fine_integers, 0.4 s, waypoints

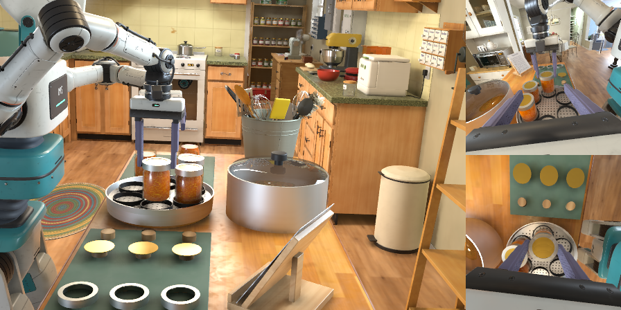R 415 -135 164, 0 0 -100, -99 12 0, 73. L 416 56 221, 8 -94 -34, -100 -8 0, 108. Camera 496 -1515 561, 8 96 -26, 100 -7 5
41503,-13473,16373,20813,-23521,-75,7325,41650,5573,22092,15280,-14096,10744,10848

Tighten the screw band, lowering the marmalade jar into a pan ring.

41530,-13559,15933,20816,-23531,-75,6256,41621,5570,22108,15276,-14099,10747,10848
